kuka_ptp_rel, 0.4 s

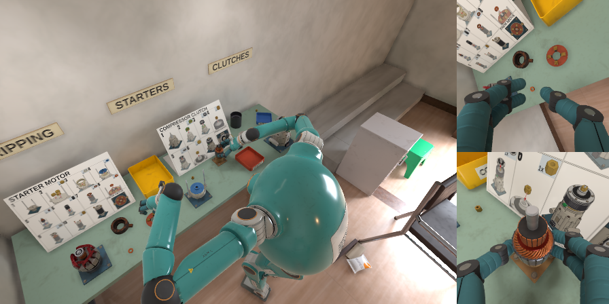R joints 40 70 -35 130 -144 52 -49, 502 -184 82, 66 37 -65, 50 -86 2, 44, tips 0 -31 145, 12 31 147, -12 30 146. L joints 87 108 -58 139 -106 74 -79, 445 353 241, 55 16 -82, -61 -59 -52, 19, tips 0 19 145, 12 -17 146, -12 -17 146. Torso joints 436. Base. Camera -79 554 1087, 39 -56 -73, -82 -58 0

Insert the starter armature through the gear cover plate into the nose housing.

R: PTP_REL {A1 9.02, A2 3.77, A3 3.55, A4 4.31, A5 12.16, A6 6.67, A7 0.10}
R: GRIP(29.4)
L: PTP_REL {A1 -0.05, A2 -0.10, A3 -0.05, A4 -0.09, A5 -0.06, A6 0.00, A7 -0.02}
